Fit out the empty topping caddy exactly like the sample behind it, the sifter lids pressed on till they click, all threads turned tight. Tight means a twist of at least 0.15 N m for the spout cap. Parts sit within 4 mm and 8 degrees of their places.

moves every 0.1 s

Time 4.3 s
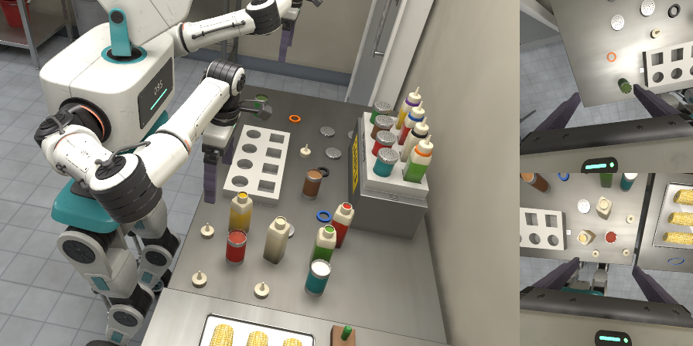C541 R499673435500600500479500402128e466618368 L545676616500600500479500402128e518617546

hold
R499501494
R498504486
R495508470
R492512453
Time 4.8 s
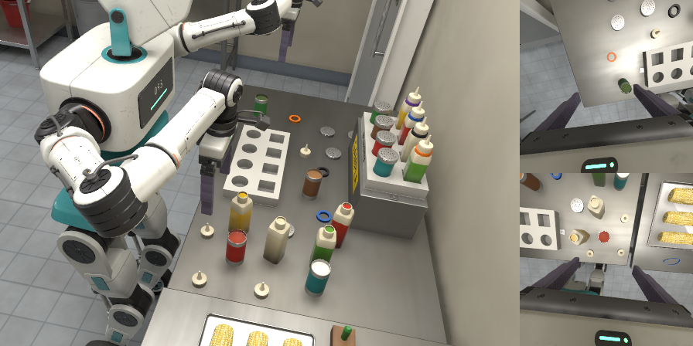C541 R498675428500600500479500402128e462621364 L545676616500600500479500402128e518617546

R490515442
R489516438e449521473
R489516438
R490516439
R491513449
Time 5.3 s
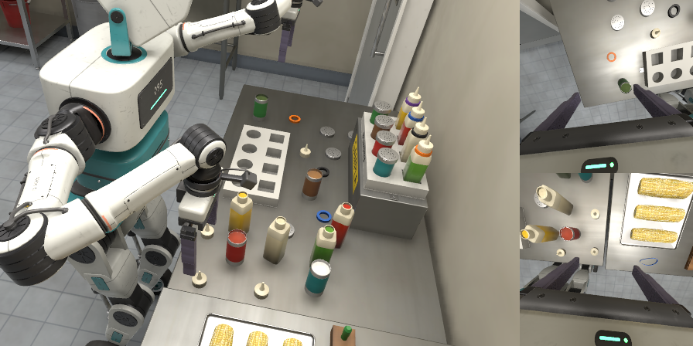C541 R492684392500600501479501402128e435634350 L545676616500600500479500402128e518617546

R494509463
R497506478
R499503489
R500501495
hold
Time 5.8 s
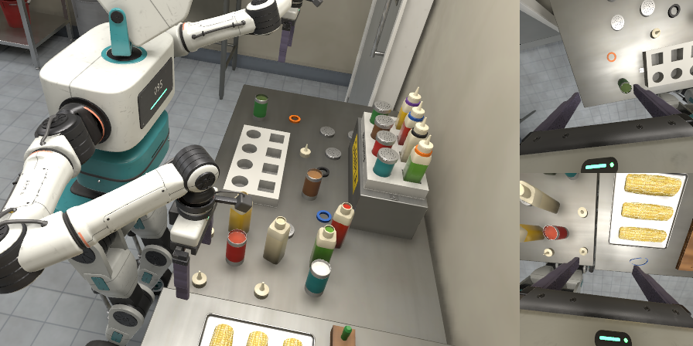C541 R491686383500600500479500402128e427637348 L545676616500600500479500402128e518617546

hold
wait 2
L499500501
L498500502501501500500
L497500504502502501500
L497500505502503502500
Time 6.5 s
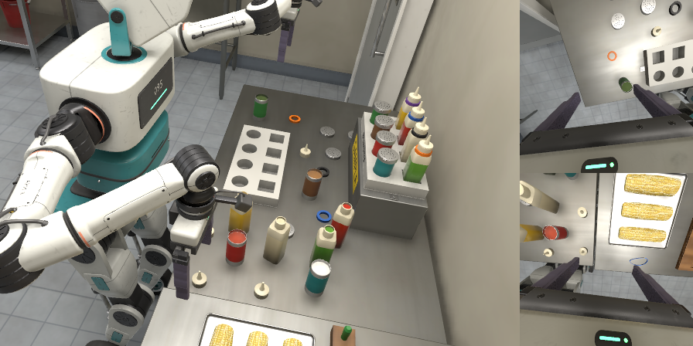C541 R491686383500600500479500402128e427637348 L544676617499600501477501403128e518617546

L496500506502504502500e502506501
L494500508503505502500e503508500
L493500509503506502500e502507499
L493499510503506503500e502507501
L492499511504507503500e503509501
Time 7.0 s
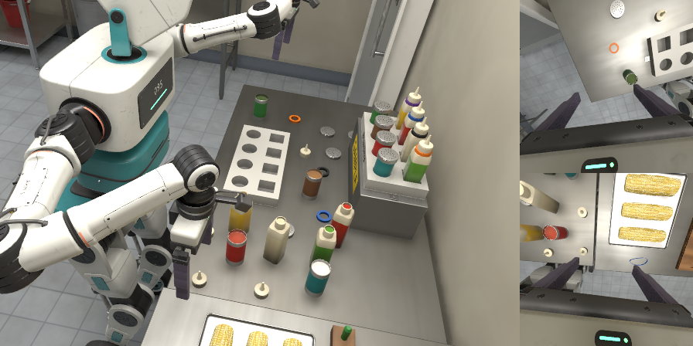C541 R491686383500600500479500402128e427637348 L541675621495600507468505406128e520620547

L490499512505508504500e503510499
L490498513505509505500e502510498
L489497514505510506500e503512501
L488496514506511506500e504512501
L488495515506512507500e503513499
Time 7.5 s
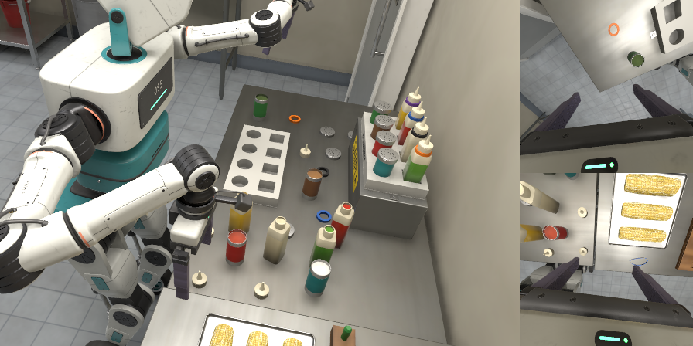C541 R491686383500600500479500402128e427637348 L535674628488598518450510414128e521626547

L488493515506513508500e503514500
L487492516506514509500e503515502
L486491516506514510500e503517502
L486489515506515511500e502517499
L487487514506516512500e502518500
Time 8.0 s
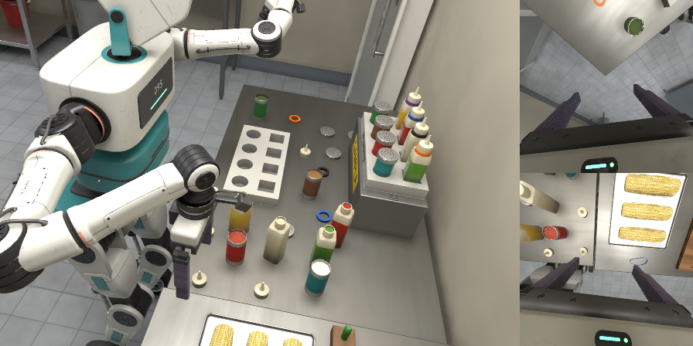C541 R491686383500600500479500402128e427637348 L527669637478592533427507432128e523634547

L488485514507516514500e502519500
L489484514506516515500e501520501
L490482512506517516500e501521501
L490480511505518518500e500521502
L492478509505519520500e500521503
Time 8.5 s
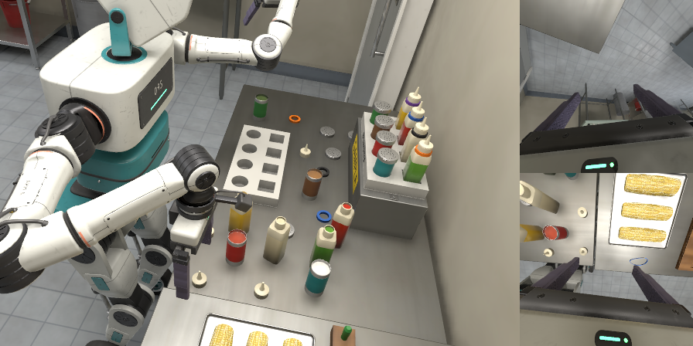C541 R491686383500600500479500402128e427638348 L522661643468580550411491456128e523645548

L494477507505518522500e499523503
L496476505505518523500e498524501
L498476503504518525500e497525502
L501475500504518527500e496526502
L504474497503518528500e495526503
